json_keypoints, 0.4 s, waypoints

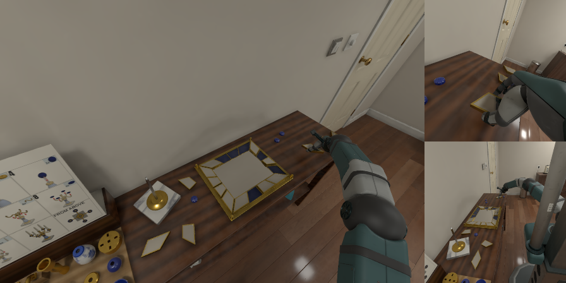R 736 462 863, -2 42 -91, 100 5 0, 26, tips 15 17 124, 16 73 125, 7 44 64. Base. Head 57 46. Camera -16 241 1514, 38 59 -72, 84 -54 0
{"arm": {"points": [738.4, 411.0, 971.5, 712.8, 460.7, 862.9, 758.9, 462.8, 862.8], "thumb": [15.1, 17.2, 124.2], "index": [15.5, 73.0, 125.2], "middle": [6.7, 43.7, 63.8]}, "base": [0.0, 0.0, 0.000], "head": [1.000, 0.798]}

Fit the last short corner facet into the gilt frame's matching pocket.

{"arm": {"points": [738.2, 411.0, 971.9, 720.3, 461.0, 863.2, 751.2, 462.4, 863.1], "thumb": [16.0, 28.7, 122.6], "index": [16.7, 61.8, 123.3], "middle": [6.7, 44.2, 63.5]}, "base": [-14.9, 0.0, 0.000], "head": [0.999, 0.798]}
